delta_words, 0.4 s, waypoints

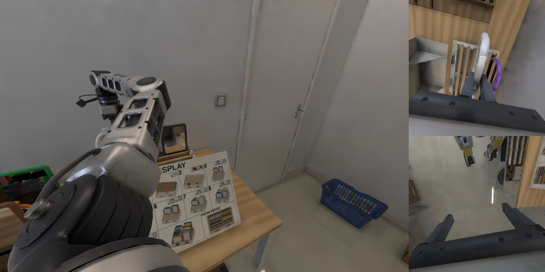R 295 159 -20, 0 100 0, -57 0 82, 110. L -375 232 542, 0 100 0, -40 0 92, 15. Base. Head 55 25. Camera 563, 0 42 91, 100 0 0

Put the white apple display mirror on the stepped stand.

L right 52 down 36 away 62 ccw 1 close 15
